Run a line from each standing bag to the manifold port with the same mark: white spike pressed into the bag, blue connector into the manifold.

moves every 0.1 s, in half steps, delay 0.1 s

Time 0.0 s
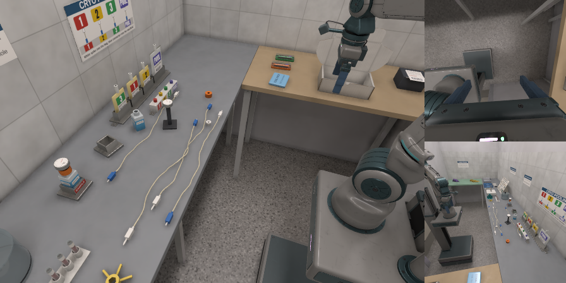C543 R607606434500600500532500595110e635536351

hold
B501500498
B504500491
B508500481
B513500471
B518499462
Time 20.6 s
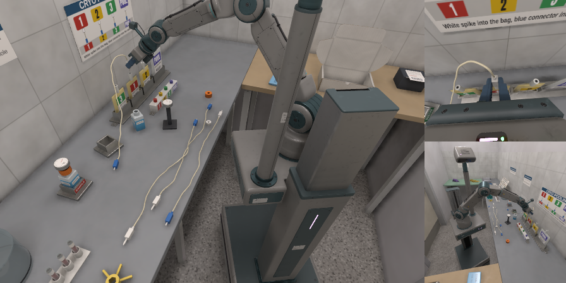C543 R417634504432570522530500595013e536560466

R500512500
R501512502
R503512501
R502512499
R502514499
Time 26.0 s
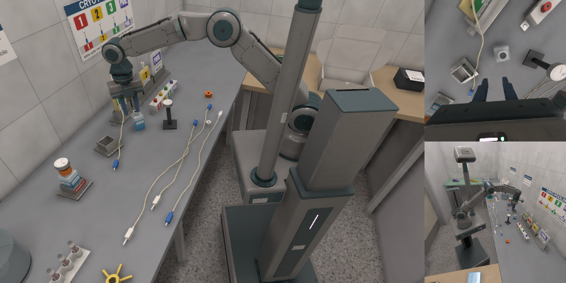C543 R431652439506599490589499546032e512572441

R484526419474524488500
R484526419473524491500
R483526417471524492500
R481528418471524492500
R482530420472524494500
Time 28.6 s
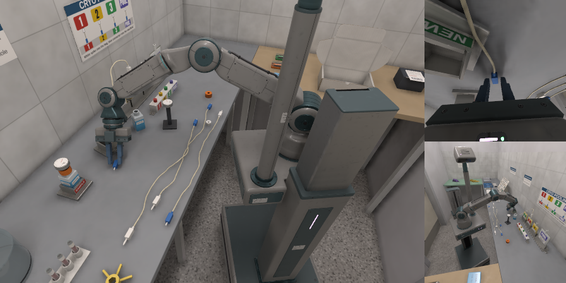C543 R421679402500585447600500501024e501590441

R500512500
R500512500
R500512500
R500500500
hold
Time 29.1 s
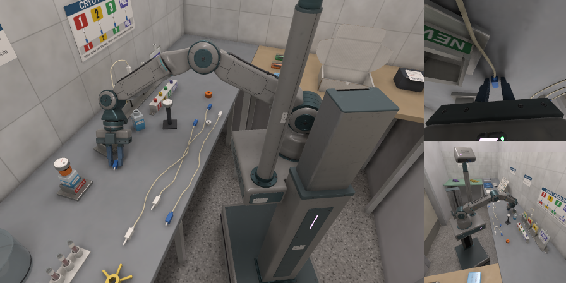C543 R421680402500585447600500501024e500591441

hold
hold
hold
hold
R500500500500500500476
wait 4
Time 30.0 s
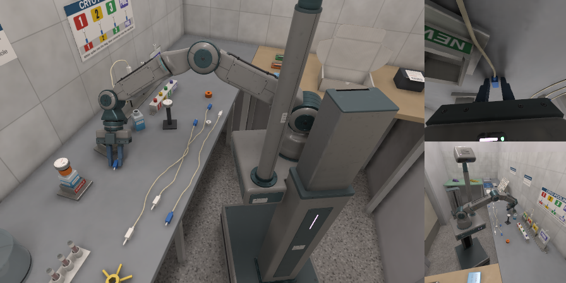C543 R421680402500585447600500501013e500591441

hold
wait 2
R502490499
R503478501
R504462507504496500500
R507452514509492500500
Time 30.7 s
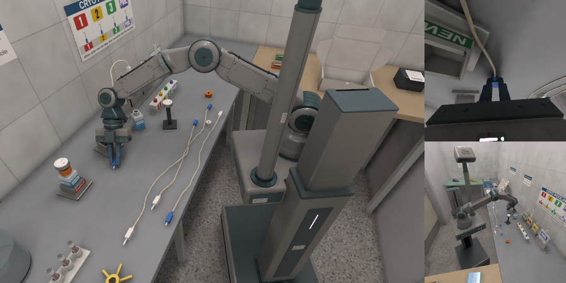C543 R422677403501585448600500502013e501589440

R510446524514488502500
R515446535521484501500
R518448545526478503500
R520452548529476504500
R521456550530474505500
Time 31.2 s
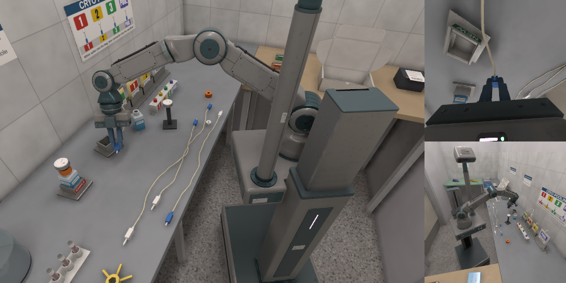C543 R425663412506594465598500518013e506579437

R521456550529474508500
R519454551529474508500
R519454551528476511500
R518460554528476511500
R519466555529474512500
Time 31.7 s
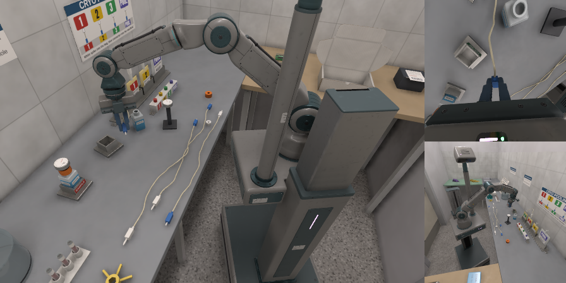C543 R430652425503600491592501539013e514568433

R519476560527474513500
R520484562525476514500
R522492565526476516500
R522496567524474517500
R522496567523474520500
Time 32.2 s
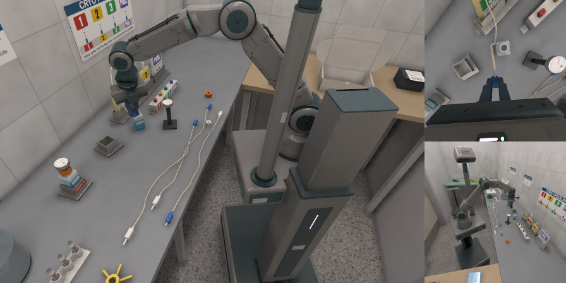C543 R436648441490599514580500560013e524557432

R522496567523476520500
R521498563522476521500
R519498564520476521500
R520498566520476521500
R519496564519474524500
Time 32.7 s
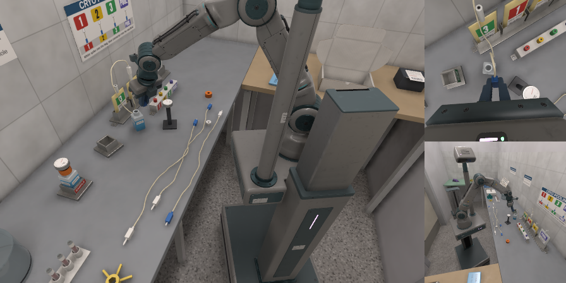C543 R441647458468591527565500576013e536548433

R520498562519474524500
R520500562517476525500
R519504560514476524500
R518510558513476525500
R519514555511474526500e485506461
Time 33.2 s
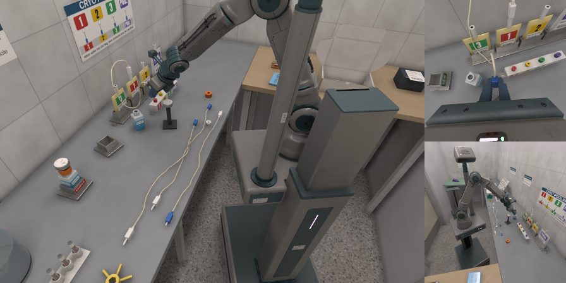C543 R447648474443577530547500589013e543545432

R517514552510474529500e471514465
R516512555510476529500
R514510558510478529500
R501514551508480525500
R485516541505484520500
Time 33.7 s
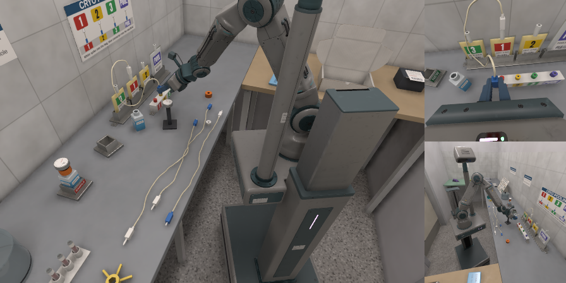C543 R451651487422558522526500596013e534550431

R468518530502490513500
R461520520501494506500
R465520511
R474518506501500502500
R486512503
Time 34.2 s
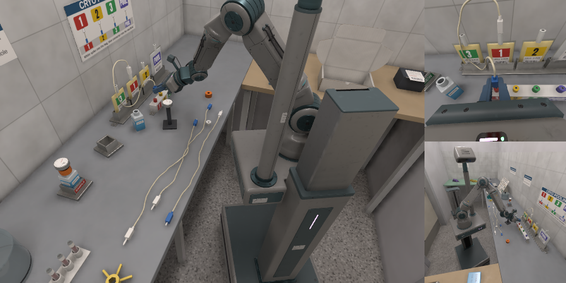C543 R443657492417553518521500598013e525557436

R494510501
R500506500
R501504502
hold
R500502500
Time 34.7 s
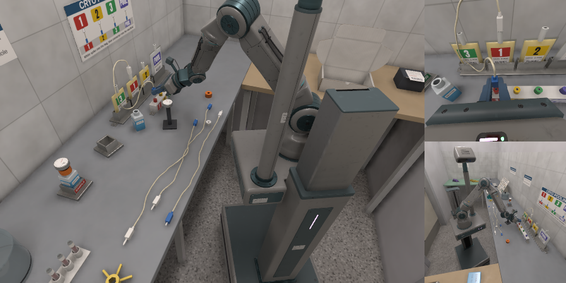C543 R442658493417553518521500598013e523558436

hold
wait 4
R502502499
R502506499
R502510499e490508494
R500512500
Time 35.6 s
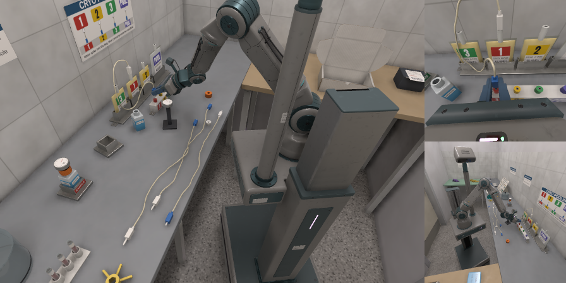C543 R442659492417553518521500598013e522559436

R499512498
R500510500
R500510500
R500512500
R500512500
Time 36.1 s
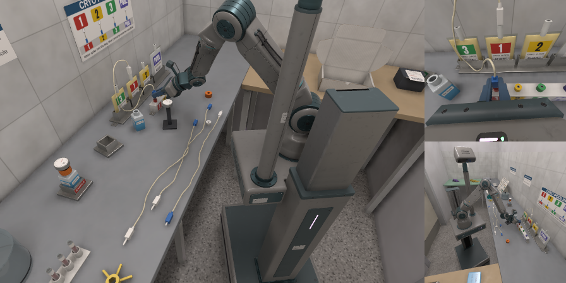C543 R442662492417553518521500598013e520561436

R500514500
R500518500
R500520500
R500522500
R500526500
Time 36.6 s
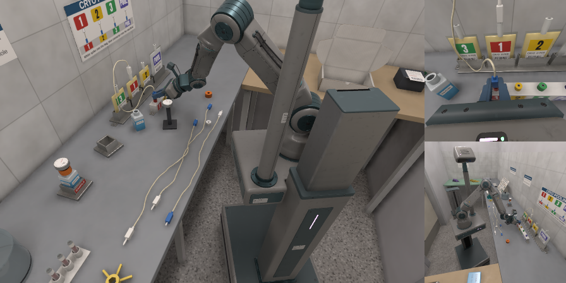C543 R442664492416552518521500598013e519563436

R500524500
R500528500
R500534500
R498504501498500496500
hold
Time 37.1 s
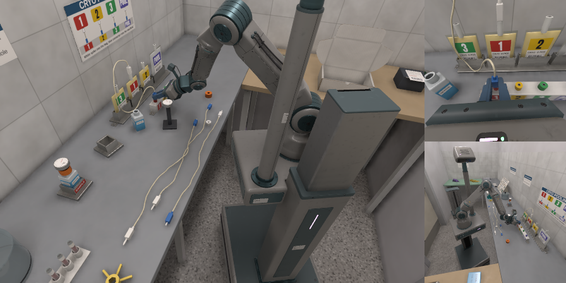C543 R442664492415550519521499598013e518563437

hold
hold
hold
hold
R500502500501500497500
R500498500
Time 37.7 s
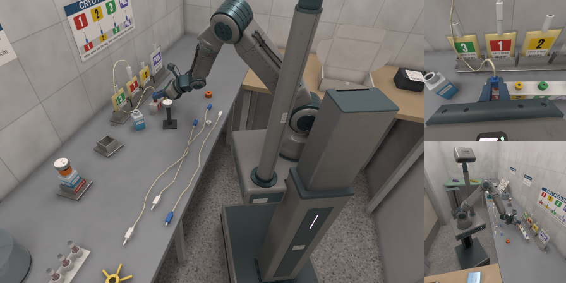C543 R442664492416552518521500598013e519563437

R500498500499500498500
hold
hold
R500498500500500500519
hold
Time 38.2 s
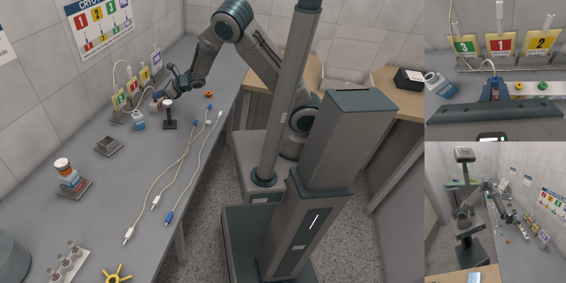C543 R442664492417553518521500598013e520562437

hold
hold
R502500499
R510496497
R521488496
R537478493499502498500
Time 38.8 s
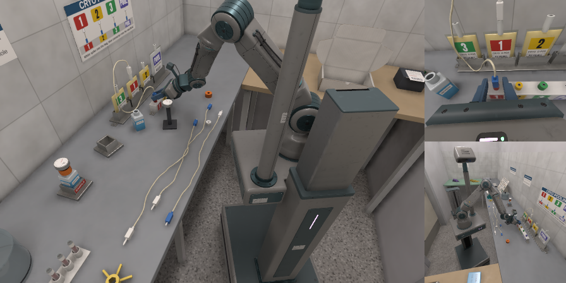C543 R443664492417553518521500598032e521561437

R551466490500504496500
R563454488498508492500e563444479
R571446489497514486500e583436474
R571442485495520480500e603432473
R569444477493524477500
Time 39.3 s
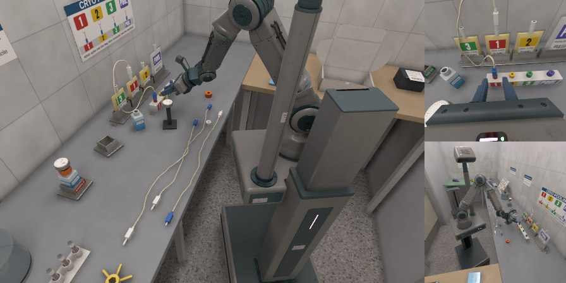C543 R458653489423559523529500596032e539546431

R561452461491526473500
R552464443488526472500
R543474425488526472500
R536482415487528475500
R533486405487528475500
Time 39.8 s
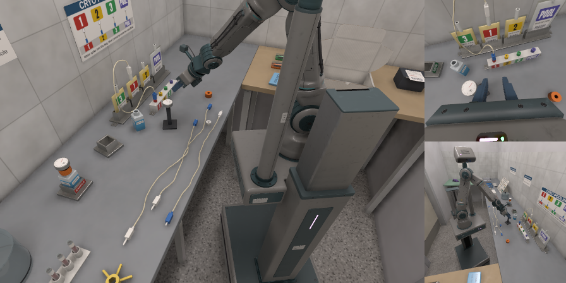C543 R471643475445577532550500587032e563537427

R533488401486526476500
R533488401484526477500
R530490400482528478500
R519492399480528479500
R506494401478526479500
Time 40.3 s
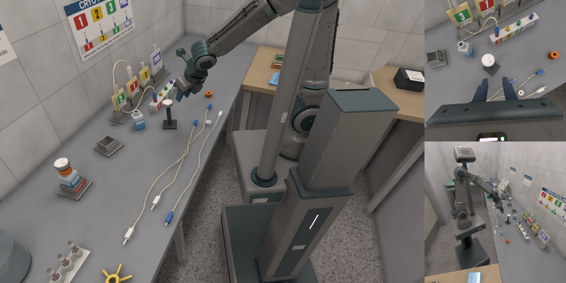C543 R479639450468590531570500572032e569535424

R490496400478526479500
R478500399477526480500
R471502398477528480500
R468502402476528483500
R466500401475526486500
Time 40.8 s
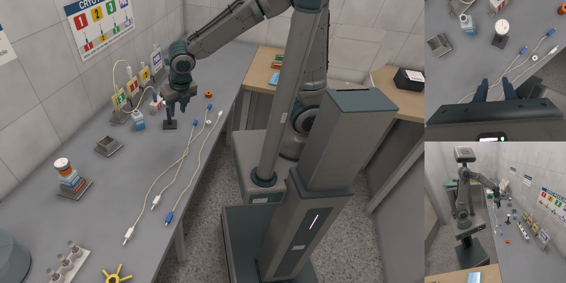C543 R474639425490598517585499553032e556539420

R465500399476526488500
R465500399474526488500
R465500399474526488500
R464500402473526491500
R463500400474526493500e455526478
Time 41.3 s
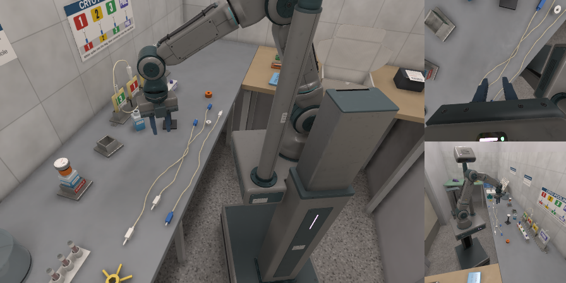C543 R464639399502600495595499532032e542545416

R466504401472528494500e460524478
R468512402470528495500
R475524405471526496500
R478534408472526498500
R485542407472526498500
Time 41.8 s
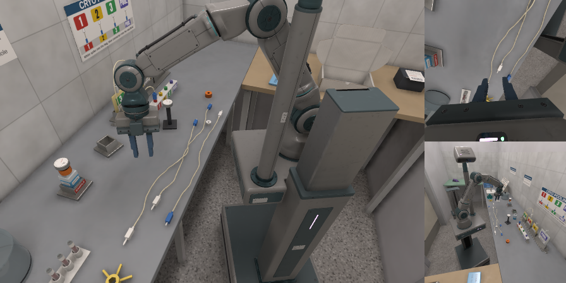C543 R456643374503596471600500508032e532551412

R486548409471526501500
R486552411472526503500
R486552413472528503500
R486552415471528505500
R486554420474526506500
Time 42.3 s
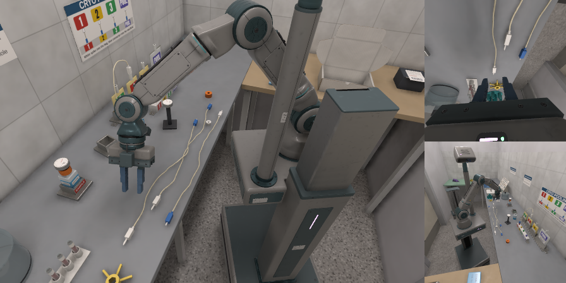C543 R451655350493586449599499484032e524558409

R489558434479520506500
R491558451484514504500
R494554474490510503500
R499544489
R501530497
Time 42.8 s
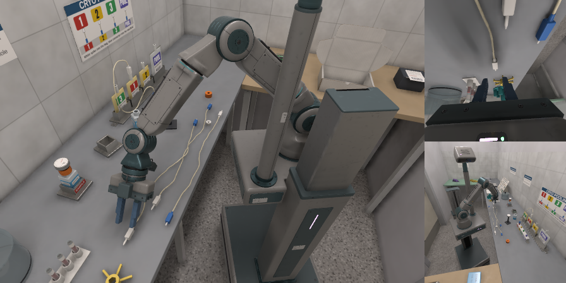C543 R448670337482577439596499470032e515567411

R500516500
hold
hold
hold
hold
R500500500498500501492
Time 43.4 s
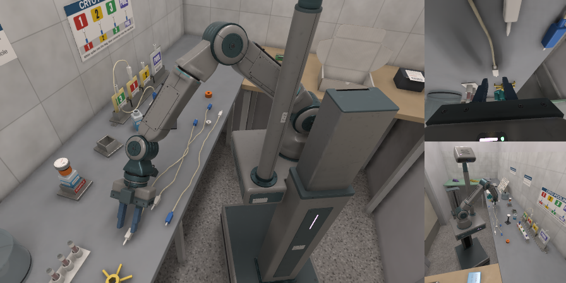C543 R449673337481577439596500470032e514568411

R502504499
R502510499500498500500
R502512499
R501512497501498502500
R502512499
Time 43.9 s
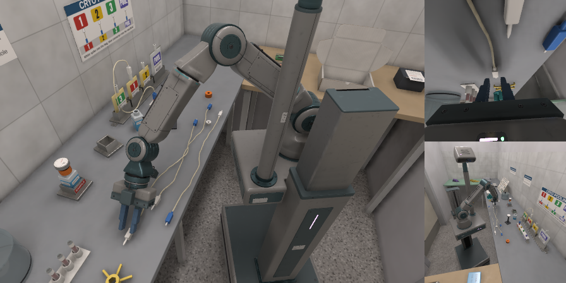C543 R449675337482577438596500471024e512569412

R502512499
R500512500
R500510500
R500510500
R500510500
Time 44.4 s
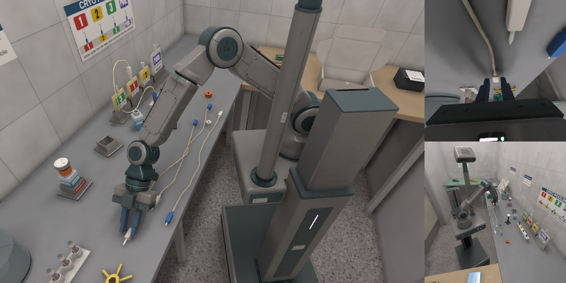C543 R449678336481577438596501472024e511571412

R500512500
R500512500
R501512502
R500510500
R500500500
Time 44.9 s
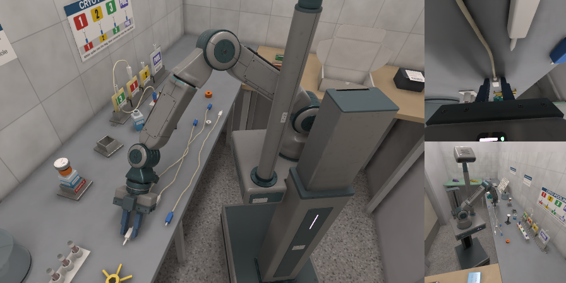C543 R449680336481576438596501472024e509573413

hold
hold
hold
hold
hold
R501500502500500500476
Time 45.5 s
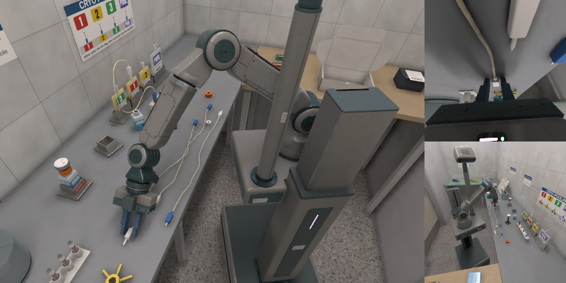C543 R449680336481577438596501472024e510573413

hold
hold
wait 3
R500490500
R501476502
R504454504
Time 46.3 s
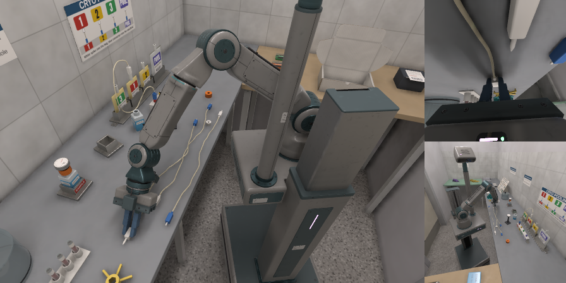C543 R449679337481577438596500472013e511571413

R508438512502498499500
R513418521505498497500
R517406529508496498500
R521400537508496498500
R522400540510496497500
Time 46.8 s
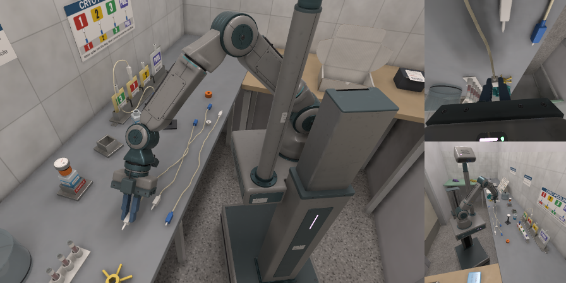C543 R452659341483579441596501473013e525557411

R523400542512496496500
R524402544512496496500
R523412555514496497500
R525424568518494495500
R528440582524492495500
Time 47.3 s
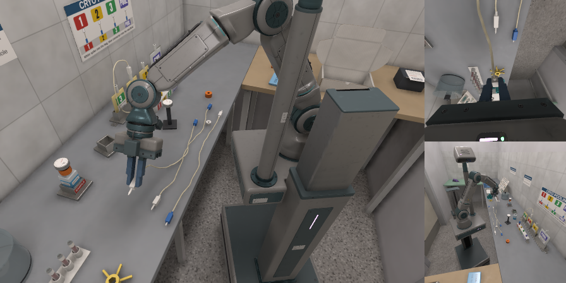C543 R458635354487585449597501477013e542545413

R528452596527490495500
R528460605530490494500
R528464609532490493500
R529466611533490495500
R530466613532490497500
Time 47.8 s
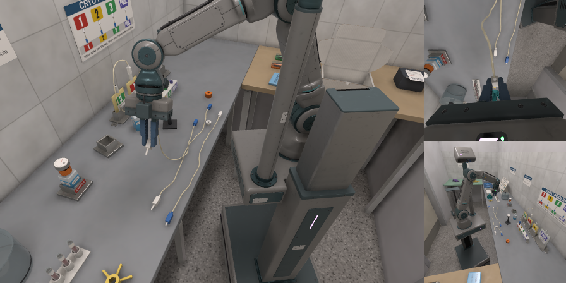C543 R466623379495595470599500485013e552540417

R528464614532490497500
R527464612534490496500
R527464612534490496500
R527464612532490497500
R527462612533490499500
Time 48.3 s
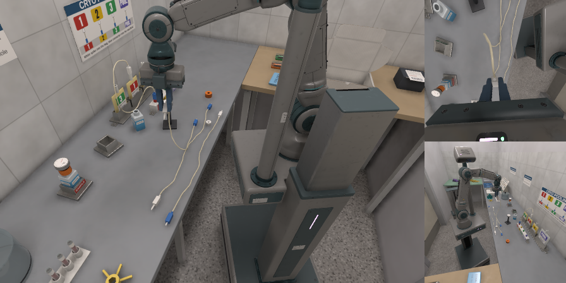C543 R474613407499600498600501493013e562537420

R525462613533490499500
R527462612533490499500
R527462612533490499500
R525460613534490501500
R525460613534490501500
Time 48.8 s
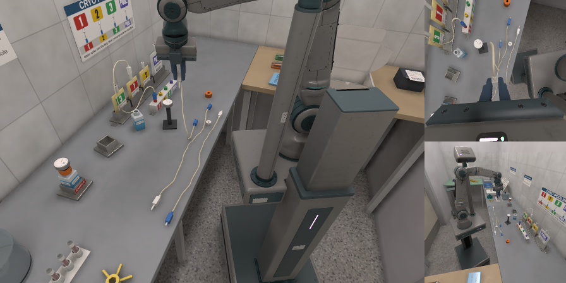C543 R481603436499597526600501502013e571535423

R524460611532490502500
R524460611532490502500
R524458611533488504500
R523456609534488505500
R523460607531488504500
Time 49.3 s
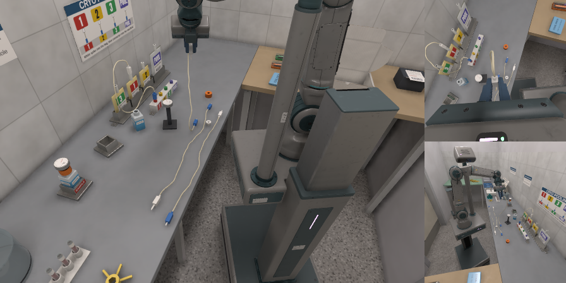C543 R489593464494586551599500511013e582534424

R515466605530488505500
R497482596525484505500
R475500584521478505500
R451522572515470504500
R430540562508464503500
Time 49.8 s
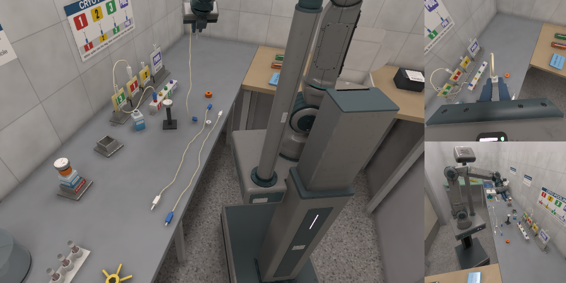C543 R489588489482572567597500526013e583534425

R421552556505462502500
R414556552504460503500
R415556549502460504500
R415556549502460504500e424514518
R415556549502460504500
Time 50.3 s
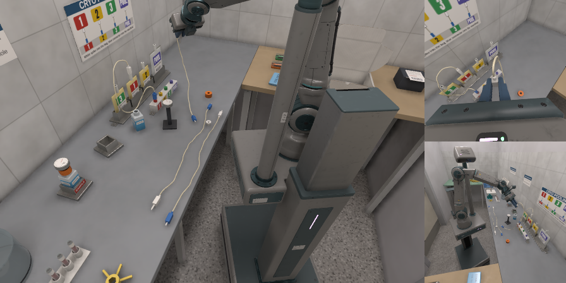C543 R469601504459569560583500556013e567536430

R412554548503458505500
R416554551503460505500
R420554549503462505500
R418554546502462504500
R420550545502462504500
